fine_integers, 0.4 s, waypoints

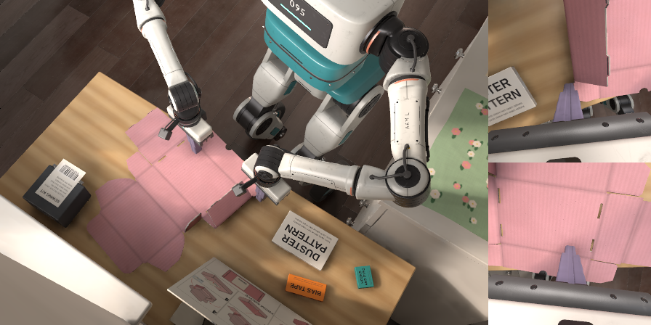R 453 -37 15, 0 9 -100, 1 -100 -9, 0. L 417 193 18, 0 -4 -100, 1 -100 4, 0. Base. Camera 786 477 1338, -28 -27 -92, -73 68 2
45283,-3656,1482,-30533,-115,-27,0,41721,19332,1835,31004,124,-37,0,0,0,0

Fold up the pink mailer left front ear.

45282,-3647,95,-30532,55,-74,2,41793,17039,3528,28155,116,6,0,4,-17,-8
